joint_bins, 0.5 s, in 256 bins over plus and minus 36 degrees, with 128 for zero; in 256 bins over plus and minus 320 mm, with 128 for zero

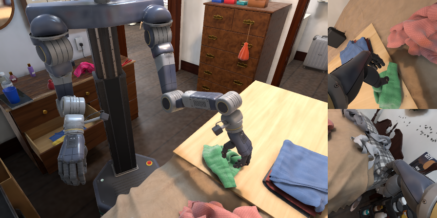R joints -26 -10 19 126 -16 -68 23, 434 -224 651, 25 -7 -97, 93 -26 25, 39, tips 15 20 124, 22 74 126, 4 74 125, -13 75 122, -28 77 109. L joints 2 36 13 76 -12 -89 10, 567 294 611, -22 -11 -97, -88 -42 25, 36, tips 15 -21 124, 21 -72 125, 4 -72 125, -12 -73 122, -27 -75 109. Torso joints 644. Base. Camera 944 -159 1231, -74 34 -58, 42 91 0

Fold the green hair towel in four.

128 128 128 128 128 128 128 104 128 128 128 128 128 128 128 128 128 128 128 128 128 128 128 148 171 135 28 121 152 145 94 128 128 128 128 128 128 128 128 128 128 128 128 128 128 128 128 128 128 128
